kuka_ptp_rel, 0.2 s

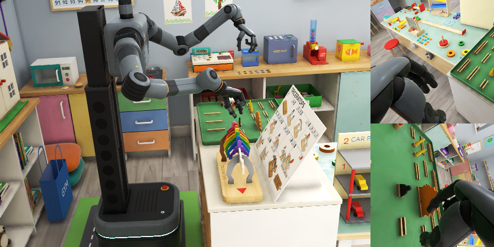R joints 11 73 -39 126 23 -43 15, 535 -253 104, 35 -29 -89, 70 71 4, 21, tips 17 20 123, 26 73 125, 6 43 75, -13 40 66. L joints 39 37 0 91 60 -97 7, 633 275 255, -21 -24 -95, -92 36 12, 42, tips 17 -17 124, 26 -76 125, 6 -76 124, -13 -40 66. Torso joints 635. Base. Camera 344 -1961 814, -2 92 -40, 100 0 -6

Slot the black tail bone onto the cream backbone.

R: PTP_REL {A1 5.92, A2 -1.28, A3 -5.16, A4 -1.35, A5 5.24, A6 2.00, A7 -8.64}
L: GRIP(42.2)
